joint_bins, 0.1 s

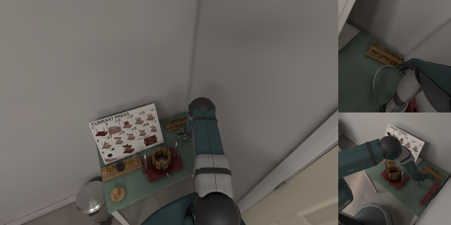R joints 24 79 82 -20 0, 622 -233 42, 2 -1 -100, 91 -41 2, 96, tips 16 -17 120, 21 111 121, 4 110 123. Torso joints 842. Base. Camera 15 142 1014, 64 -26 -72, -38 -93 0

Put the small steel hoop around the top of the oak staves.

125 117 139 129 127 255 128 128 128 128 128 128 128 128 128 128 128 128 128
